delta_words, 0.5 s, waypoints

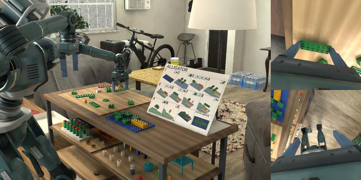R -274 263 1242, 0 100 0, -18 0 -98, 110. L -109 552 1990, 0 100 0, -79 0 -61, 95. Base. Camera 590, 0 27 96, 100 1 0

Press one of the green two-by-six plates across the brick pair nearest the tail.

R right 0 L right 7 up 30 near 94 tipaway 0 close 10 B500500500
